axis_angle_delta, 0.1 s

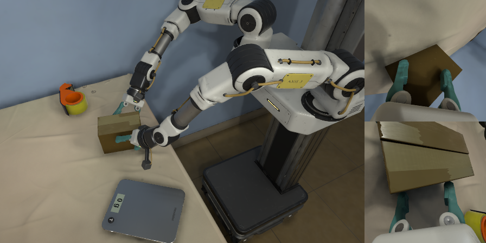R 566 -211 56, 63 41 -67, 77 -18 61, 72. L 591 -97 56, 51 -59 -62, 68 -16 72, 65. Camera 675 508 784, -30 -62 -73, -90 43 0

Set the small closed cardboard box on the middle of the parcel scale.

right position: 0.1 0.5 0.6; rotation: 0.72 -0.21 0.66 0.4
left position: -0.1 -0.5 0.6; rotation: -0.62 0.01 -0.78 0.5
